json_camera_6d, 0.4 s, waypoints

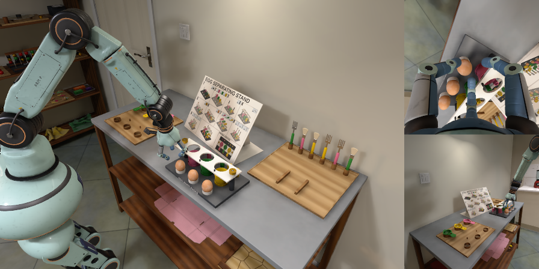R -121 78 1101, 10 68 73, 72 -56 41, 45, tips 0 -30 146, 26 15 146, -26 15 146. Base. Camera 1596, -2 -83 -55
{"arm": {"position": [-0.121, 0.078, 1.101], "rotation": [-0.686, -0.483, 0.544, 0.720, -0.557, 0.413], "gripper": 0.045, "thumb": [0.000, -0.030, 0.146], "index": [0.026, 0.015, 0.146], "middle": [-0.026, 0.015, 0.146]}, "base": [0.000, 0.000, 0.000]}

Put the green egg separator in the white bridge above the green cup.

{"arm": {"position": [-0.221, 0.007, 1.207], "rotation": [-0.681, -0.462, 0.568, 0.728, -0.512, 0.456], "gripper": 0.047, "thumb": [0.000, -0.031, 0.147], "index": [0.028, 0.016, 0.146], "middle": [-0.027, 0.016, 0.147]}, "base": [0.000, 0.000, 0.000]}
